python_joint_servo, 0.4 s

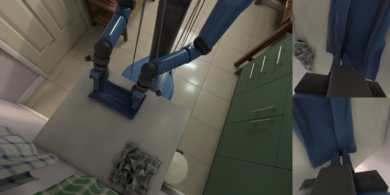R joints -10 -17 114 -7 -62 -79, 455 -175 805, 58 -1 -81, 81 0 58, 12. L joints -33 -11 109 -20 -68 -55, 450 60 805, 58 0 -81, -81 0 -58, 10. Torso joints 678. Base. Camera 605 140 1521, -30 -6 -95, -45 89 8
right.servo_j([-0.170, -0.298, 1.992, -0.119, -1.082, -1.378])
right.gripper.move(0.012)
left.servo_j([-0.576, -0.192, 1.903, -0.351, -1.192, -0.953])
left.gripper.move(0.010)
torso.move(0.678)
base.move(0.000, 0.000, 0.000)

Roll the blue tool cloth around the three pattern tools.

right.servo_j([-0.147, -0.246, 2.070, -0.070, -1.387, -1.427])
right.gripper.move(0.034)
left.servo_j([-0.528, -0.141, 1.979, -0.217, -1.458, -1.055])
left.gripper.move(0.034)
